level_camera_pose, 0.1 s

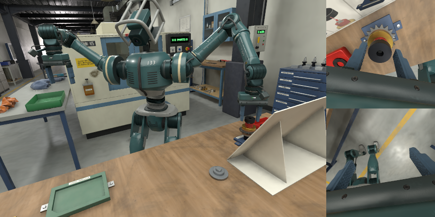R -482 133 782, 0 100 0, -96 0 29, 110. L 373 335 695, 1 100 1, -97 1 23, 54. Base. Camera 456, -2 36 93, 100 6 0
R380533445500600500404500529110 L593584424501600501403501523054 B500500500

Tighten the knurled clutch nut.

L593584424502600501403501524054
